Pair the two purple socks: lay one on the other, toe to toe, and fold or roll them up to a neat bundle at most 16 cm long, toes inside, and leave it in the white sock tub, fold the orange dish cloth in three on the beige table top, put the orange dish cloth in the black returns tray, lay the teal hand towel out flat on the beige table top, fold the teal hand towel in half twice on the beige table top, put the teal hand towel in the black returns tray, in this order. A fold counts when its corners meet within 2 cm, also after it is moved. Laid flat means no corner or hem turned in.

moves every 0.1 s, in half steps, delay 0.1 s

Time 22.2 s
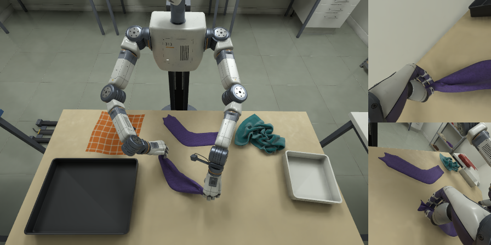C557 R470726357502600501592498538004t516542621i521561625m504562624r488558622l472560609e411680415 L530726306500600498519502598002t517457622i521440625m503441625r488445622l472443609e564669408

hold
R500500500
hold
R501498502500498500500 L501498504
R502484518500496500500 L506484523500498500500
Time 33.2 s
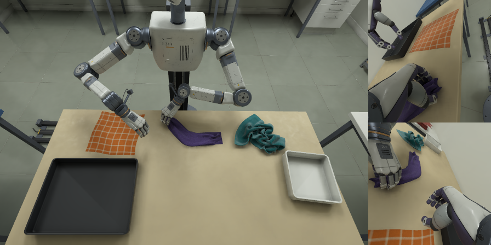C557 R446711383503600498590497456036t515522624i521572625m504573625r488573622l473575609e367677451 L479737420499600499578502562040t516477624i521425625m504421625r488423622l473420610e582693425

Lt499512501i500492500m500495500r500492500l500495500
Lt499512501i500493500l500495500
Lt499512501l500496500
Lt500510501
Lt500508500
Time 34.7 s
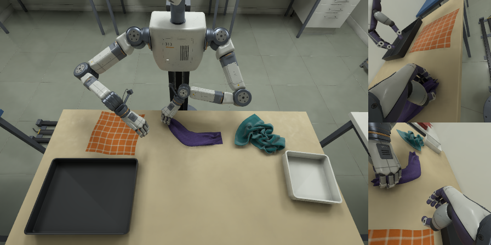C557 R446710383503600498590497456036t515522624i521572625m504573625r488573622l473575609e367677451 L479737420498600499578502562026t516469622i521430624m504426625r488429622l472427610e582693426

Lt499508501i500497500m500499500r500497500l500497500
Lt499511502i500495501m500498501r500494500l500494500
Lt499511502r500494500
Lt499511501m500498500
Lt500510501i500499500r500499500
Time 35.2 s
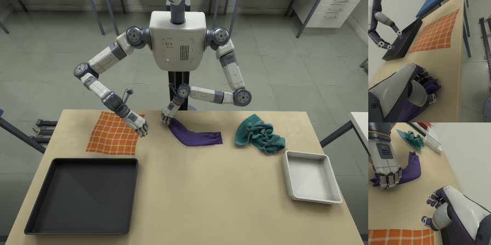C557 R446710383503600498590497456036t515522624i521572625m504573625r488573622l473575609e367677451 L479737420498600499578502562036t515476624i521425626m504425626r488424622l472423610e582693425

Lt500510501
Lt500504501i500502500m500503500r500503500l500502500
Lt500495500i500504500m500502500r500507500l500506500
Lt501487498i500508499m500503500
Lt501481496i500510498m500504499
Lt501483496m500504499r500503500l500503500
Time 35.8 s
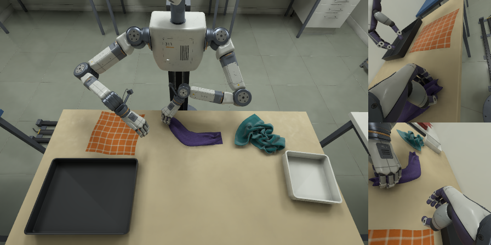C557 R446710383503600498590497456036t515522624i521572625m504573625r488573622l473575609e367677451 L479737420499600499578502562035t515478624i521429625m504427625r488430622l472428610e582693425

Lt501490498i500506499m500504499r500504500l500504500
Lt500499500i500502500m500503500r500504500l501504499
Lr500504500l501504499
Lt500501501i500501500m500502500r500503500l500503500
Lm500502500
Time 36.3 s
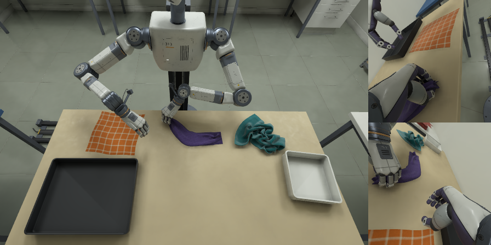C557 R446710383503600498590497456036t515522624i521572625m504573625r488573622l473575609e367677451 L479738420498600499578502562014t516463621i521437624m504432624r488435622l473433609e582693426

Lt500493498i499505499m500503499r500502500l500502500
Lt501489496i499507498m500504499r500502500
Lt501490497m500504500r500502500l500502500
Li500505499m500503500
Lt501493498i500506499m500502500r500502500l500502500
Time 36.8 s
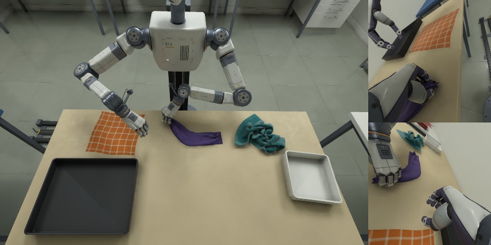C557 R446710383503600498590497456036t515522624i521572625m504573625r488573622l473575609e367677451 L479738420498600499578502562005t516459621i521440624m504438624r488439622l472438609e582693426

Lt501492497i500507498m500503499r500502500l500502500
Lt501491497i500508498r500503500l500502500
Ll500502500
Lm500502500
Lt501490497i500508498m500503500r500501500l500501500
Lt501490496r500501500l500501500
Lt501489496i499509497m500503499r500502500l500502500
L503490497i499510497m500503499e501488491
L506474492
L509460488t501488496m500503499
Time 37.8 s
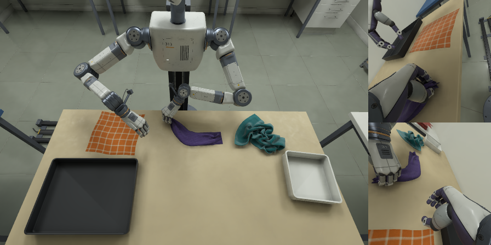C557 R446711383503600498590497456036t515522624i521572625m504573625r488573622l473575609e367677451 L479736420498600499578502562003t516459622i521440625m504440624r488443622l472442609e582691424

L509458488r500501499l500501500
L506472492m500504499
Lt501487495i500511497r500502500
L500498500l501501500
Li499512496
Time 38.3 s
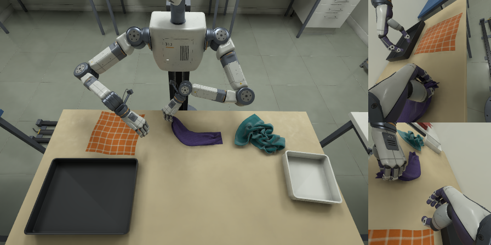C557 R446710383503600498590497456036t515522624i521572625m504573625r488573622l473575609e367677451 L481729418498600499578502562003t516458622i521441626m504441625r487445622l472443609e584688423

Lt501486495i499512496m500504499r500501500l500502500
hold
Lm500505498r500501500
Lt502485494i499513496r500502500l500501500
R500500500500502500500 L506494492503496501500
R500500500500510500500 L521482476506488506500m501505498
R500500500500518500500 L536470458512480511500i500513495
R500500500500522500500 L544464449516476516500l500501500
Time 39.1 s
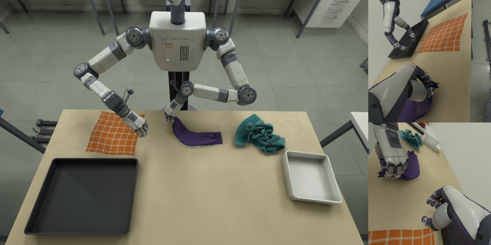C557 R446711383503600498587497451036t515522624i521572625m504573625r488573622l473575609e367677452 L483727414496600502574502567002t516459623i521441626m504442625r487447622l472445609e586687423

R500500500500522500500 L548462443517474517500m500505498
R500500500500524500500 L549464445515472518500e555472525
R500500500500524500500 L549470447513472519500
R500500500500524500500 L551482451513472519500
R500500500500524500500 L553494456513472519500
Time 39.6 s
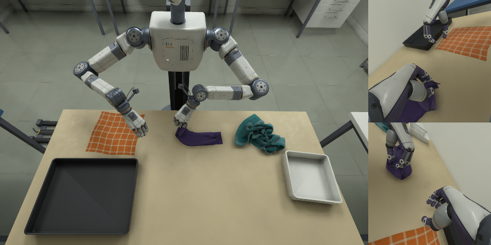C557 R446710383502600498573497432036t515522624i521572625m504573625r488573622l473575609e366677454 L497717399476596513553502584002t515459623i522441626m504442625r487447622l472446609e603680431

R501500502500524500500 L550506461512472521500
R501500502500524500500 L551516465510472522500
R502500499500524500500 L553528469510472522500
R502500499500524500500 L554538473507472521500
R500500500500524500500 L553546475505472521500
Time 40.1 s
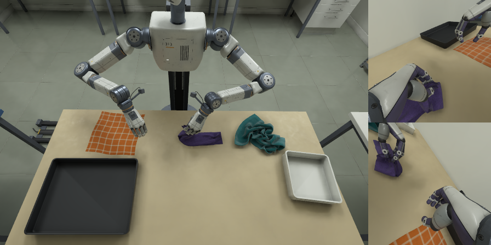C557 R446711383502600497558497419036t515522624i521572625m504573625r488573622l473575609e366678454 L508721391456589514532502595002t515458623i522441626m504442625r487447622l472446609e612680442

R500500500500522500500 L552548480505474521500
R500500500500520500500 L548546481503476522500
R500500500500518500500 L539536484502480518500
L521520493501488510500
hold
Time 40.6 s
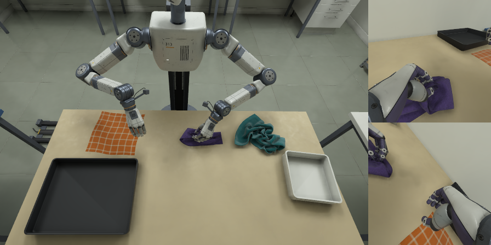C557 R446710383502600497542496410036t515522624i521572625m504573625r488573622l473575609e367680453 L519731386439579506512502599002t514458623i522441626m504442625r487447622l472446609e618683455

hold
hold
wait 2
Lt502488495i499511496m500505498l500499500
Lt501498499i499505498m500501499r500496500l500495500
Lt501506501i499500499m500499500r500493500l500494500
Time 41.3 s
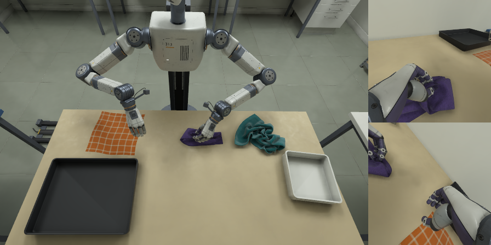C557 R446710383502600497542497410036t515522624i521572625m504573625r488573622l473575609e368680453 L519732386439579505511502599002t514459623i522442626m504442625r487447622l472446609e619684456

Lt501507501i499499499r500493500l500494500
Lt501507501i499498500m500499500l500496500
Lt500506501i500496500m500497500r500496500l500495500
hold
Lt500503500i500496500m500496500r500496500l500496500
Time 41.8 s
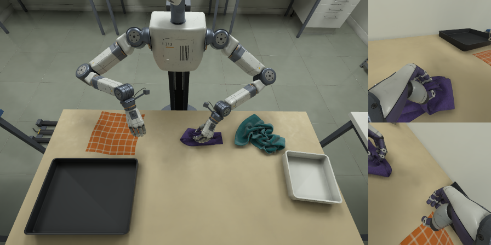C557 R446710383502600497543497410036t515522624i521572625m504573625r488573622l473575609e368680453 L519732386439579505511502599012t515467624i521440625m504440625r487440622l472438609e619684456

Lt500503500i500496500m500496500r500496500l500496500
hold
hold
Lt500503500i500497500m500497500r500497500l500497500
hold
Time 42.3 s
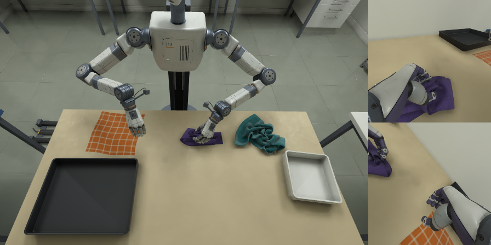C557 R446710383502600497543497410036t515522624i521572625m504573625r488573622l473575609e368680453 L519732386439579505511502599022t515471624i521435625m504435625r487435622l472432609e619684456

hold
hold
Lt500504500i500497500m500497500r500497500l500497500
hold
hold
Lt500501500
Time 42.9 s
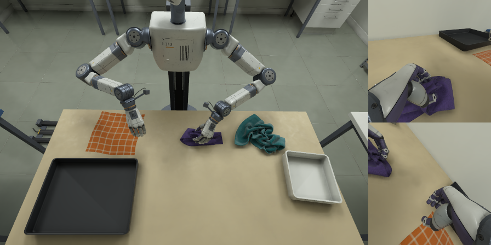C557 R446710383502600497543497410036t515522624i521572625m504573625r488573622l473575609e368680453 L519732386439579505511502599032t515476624i521430625m504430625r487430622l472427609e619684456

L502498499t500502500i500498500m500498500r500498500l500498500
L517490500499500492500
L537482504498500482500t500503500i500497500m500497500r500496500l500497500
L553474505498500475500t500503500e525454506
L560472507496498472500t500504500i500497500m500497500r500496500l500496500
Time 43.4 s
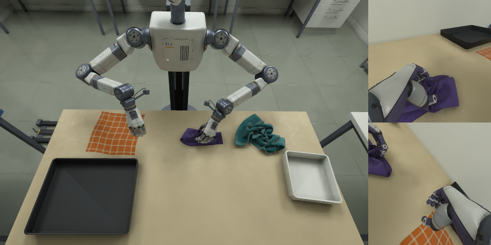C557 R446710383502600497543497410036t515522624i521572625m504573625r488573622l473575609e368680453 L525729386445584505511502599037t515479624i521427625m504427625r487426622l472425609e620681457

L563474505498496469500t500504500i500496500m500496500r500496500l500496500
L563480504498494469500
L559486499497490467500t500506500i500494500m500494500r500495500l500495500
L554492498499488466500t500504500i500497500m500497500r500497500l500497500
L552496497501486466500t500508500i500493500m500493500r500493500l501495500
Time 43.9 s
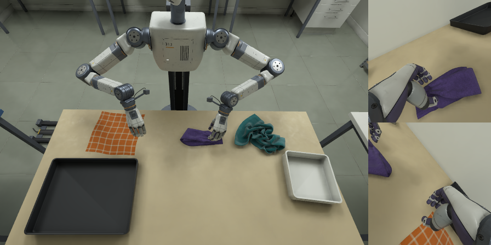C557 R446710383502600497543496410036t515522624i521572625m504573625r488573622l473575609e368680453 L542724387471596500505502600050t515485624i521421625m504420625r487420622l472418609e625671459

L547498496500484468500t500503500i500497500m500497500r500497500l500497500
L547498494500484468500t500508500i500492500m500492500r500492500l500492499
L545500495502484470500
L531500498502490480500
L513500500501496491500
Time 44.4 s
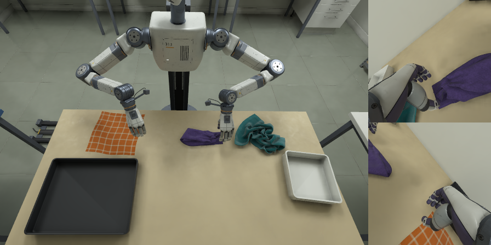C557 R446710383502600497543497410036t515522624i521572625m504573625r488573622l473575609e368680453 L555724385498600498492502600068t515494624i521412625m504412625r487411622l472409608e625671457

hold
hold
L503520503
L507540508
L510548511
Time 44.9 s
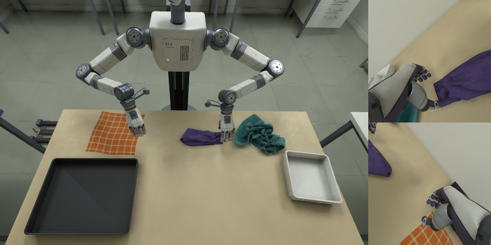C557 R446710383502600497543497410036t515522624i521572625m504573625r488573622l473575609e368680453 L557728386500600498491502600069t515495624i521411625m504411625r487410622l472409608e625672458

L508544510e503504509
L505540507
L503534501
L500524500
L500510500
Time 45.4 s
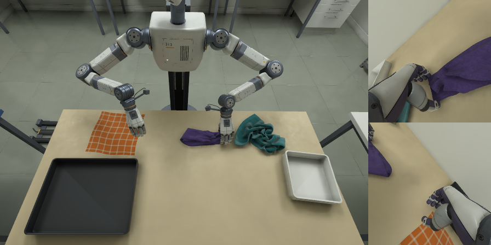C557 R446710383502600497543497410036t515522624i521572625m504573625r488573622l473575609e368680453 L558737388500600498491502600069t515495624i521411625m504411625r487410622l472409608e625674459

hold
hold
Lt501495500i500503500m500501500r500507500l500507501
Lt501489500i500506500m500503500
Lt501483500i500509501m500505500
Li500508500r500503500l500502500
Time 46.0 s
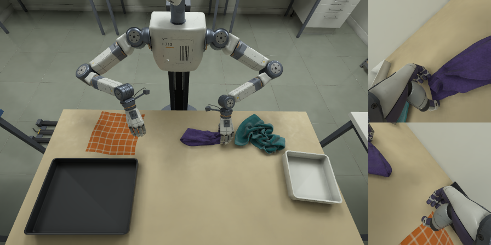C557 R446710383502600497543496410036t515522624i521572625m504573625r488573622l473575609e368680453 L558737388500600499491501600063t515492624i521415625m504413625r487417622l472415609e624674459

Lt501484499i500508500m500506500r500504500l500504500
Lt501491499m500506500r500506500l500506500
Lt500495499l500504500
Lt500503500i500499500m500501500r500501500l500499500
L500504500t499508501i500495500m500499500r500496500l500496500
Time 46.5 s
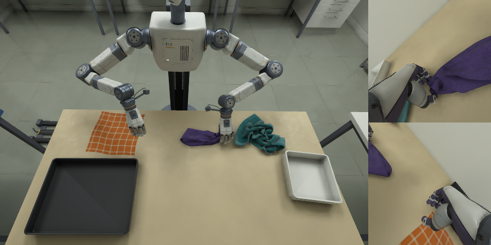C557 R446710383502600497543496410036t515522624i521572625m504573625r488573622l473575609e368680453 L558737388500600499491501600040t516477624i521424625m504421625r487423622l473421609e624674459

Lt499510501m500498500l500496500
Lt499511501i500496500
Lt499511500l500499500
Lt500509500
Lt500508500
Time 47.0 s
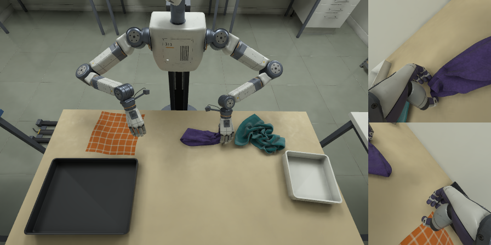C557 R446710383502600497543496410036t515522624i521572625m504573625r488573622l473575609e368680453 L558737387500600498491502600054t515488624i521419625m504419625r487419622l472416609e624674459

Lt500496500i500502500m500501500r500505500l500506500
Lt501486499i500506500m500503500
Lt501478497i500510499m500505499
Lt502478497i500509499m500505499r500503500l500502500
Lt501484497i500509499m500506499r500505500l500504500
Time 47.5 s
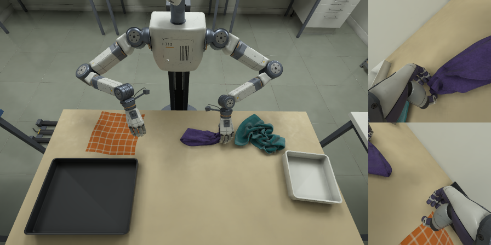C557 R446710383502600497543496410036t515522624i521572625m504573625r488573622l473575609e368680453 L558737388500600498491502600034t516473623i521427625m504423625r487424622l472422609e624674459

Lt500496500i500505500m500505500r500506500l500506500
Lt499502501m500504500r500506500l500506500
Lt499505501r500505500l500505500
Lt499506501i500499500r500502500l500501500
Lt499509502i500497501m500499501r500497500l500497500
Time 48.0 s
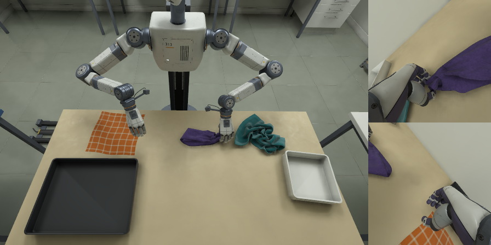C557 R446710383502600497543496410036t515522624i521572625m504573625r488573622l473575609e368680453 L558737388500600498491502600024t515469622i521432625m504429624r487432622l472430609e624674459

Lt500510502i500495501m500498501r500494500l500495500
Lt500510502l500496500
Lt500510501i500496500
Lt500503501i500501500r500504500l500504500
Li500501500r500506500
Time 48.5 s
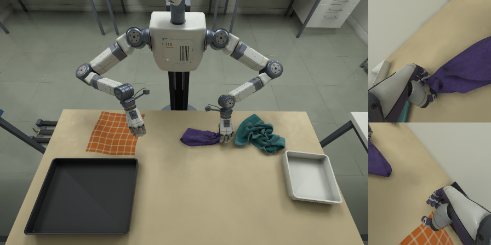C557 R446710383502600497543496410036t515522624i521572625m504573625r488573622l473575609e368680453 L558737388500600498491502600035t515476624i521427625m504427625r487426622l472425609e624674459

Lt500494500i500504500m500502500l500505500
Lt501488497i500507498m500503499
Lt501482496i500509498m500505499r500502500
Lt501483495i500509498m500505499r500502500l500502500
Lm500505499r500502500l500502500
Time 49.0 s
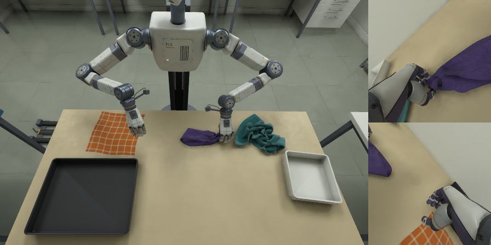C557 R446710383502600497543497410036t515522624i521572625m504573625r488573622l473575609e368680453 L558738388500600498491502600014t516462621i521435624m504431624r487433622l472431609e624674459

Li500505499m500504499r500503500l500503500
Lt501495499m500504500r500503500l500503500
Li499505499r500503500l500503500
Lt501494498i499505499m500502500
Lt501493498i499506499m500502500r500503500l500503500
Li500507499m500502500
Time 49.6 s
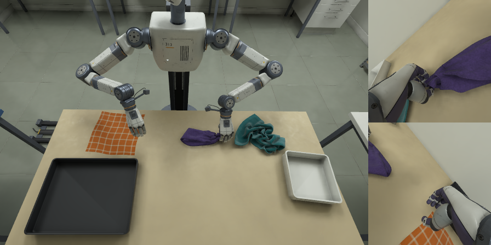C557 R446710383502600497543496410036t515522624i521572625m504573625r488573622l473575609e368680453 L558738388500600498491502600005t516458620i521438624m504437624r487437622l472435609e624674459

Lt501492498m500502500
Li500508498m500503499r500502500l500502500
Lt501491497r500502500l500502500
Lt501490496i500509497m501503499r500502500l500502500
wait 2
L500500500i499509498m500502500
L496488499r500501500l500501500
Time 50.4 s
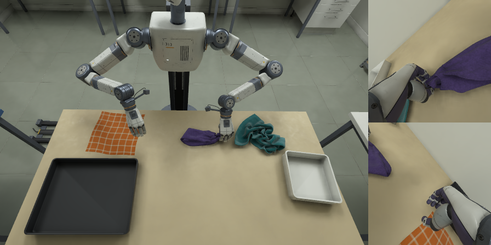C557 R446710383502600497543497410036t515522624i521572625m504573625r488573622l473575609e368680453 L558737388500600498491502600003t516457621i521439624m505440624r487442622l472440609e624674459

L491472499
L490464497t501489496i499510497m500503499r500502500l500501500
L491464499l500501500
L494478500m500503499
Lt501488495m500503499l500501500
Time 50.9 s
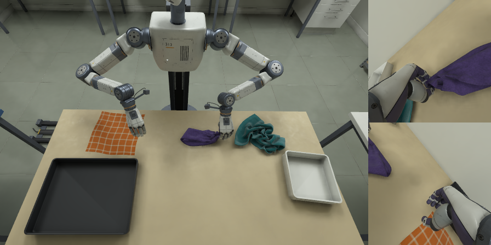C557 R446710383502600497543497410036t515522624i521572625m504573625r488573622l473575609e368680453 L556731387500600498491502600003t516458622i520439625m504441624r487444622l472441609e624673458

Li500510497
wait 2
Li500511496m500503499r500501500l500501500
Lt501487495
L487490498501500496500
L461472497501500485500
L432458492502500476500
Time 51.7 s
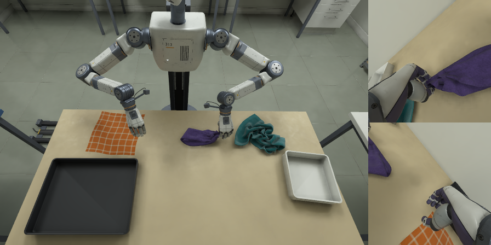C557 R446710383502600497543497410036t515522624i521572625m504573625r488573622l473575609e368680453 L555729387501600498491502600002t516457622i522440625m504442624r487445622l472443609e624673457

L412450490504500469500e410532383
L404456491505500465500e386526374
L402474492502500463500m500502500e371524384
L406500492503500465500e372522405
L415522494504500469500e381510425
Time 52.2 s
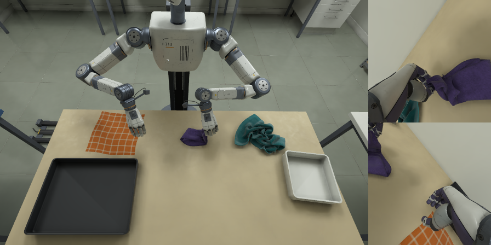C557 R446710383502600497543497410036t515522624i521572625m504573625r488573622l473575609e368680453 L534719385528596501491502600001t515457622i522440625m504443624r487445622l472443609e600681429

R500500500 L421536493503500473500t502487495m500502499r500501500l500501500e392486434
L426546494502500476500e398466438
L432548494500500477500i499512497e399464448
L439544494501500478500e403476464
L454532497501500485500e428490481
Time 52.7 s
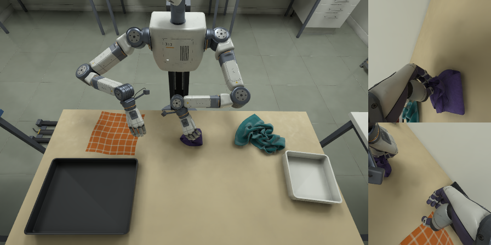C557 R446711383502600497543497410036t515522624i521572625m504573625r488573622l473575609e368680453 L515728384551586503492502600000t515457622i522439625m504445623r487446622l472444609e570677412

L478516499t502486495i498512496m500502500r500501500l500501500e466498493
hold
Li498513495
Lt503486494m501502499r500501500l500501500
Lt503485494i499514495m501503499
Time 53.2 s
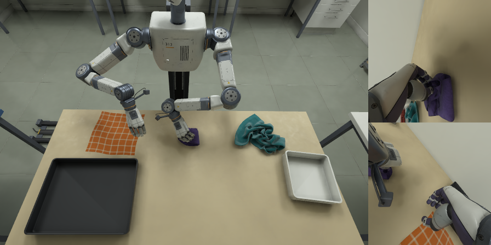C557 R446711383502600497543497410036t515522624i521572625m504573625r488573622l473575609e368680453 L509732383557582503492502600000t514456623i521440626m504445624r487447622l472445609e561676409

Lr500501500l500501500
hold
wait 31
Lt503487495i500513496m500502499
Lt502495498i500509497m500501500r500498500l500498500
Lt501506501i500503499m500496501r500493500l500495500
